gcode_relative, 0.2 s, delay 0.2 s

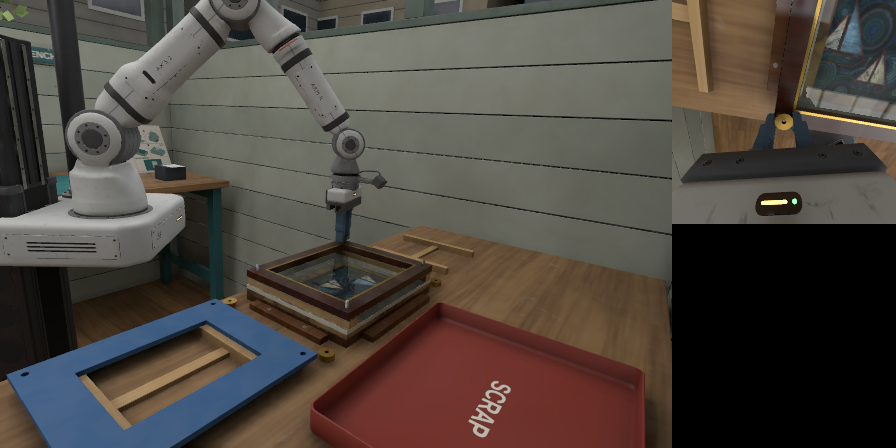R 589 15 79, 0 0 -100, -49 -87 0, 24. Base. Camera 466 -892 351, 11 96 -26, 99 -10 5

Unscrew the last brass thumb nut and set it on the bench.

G91 G1 X-0.2 Y-0.4 Z0.2 A0.0 B0.0 C25.6 S15.4
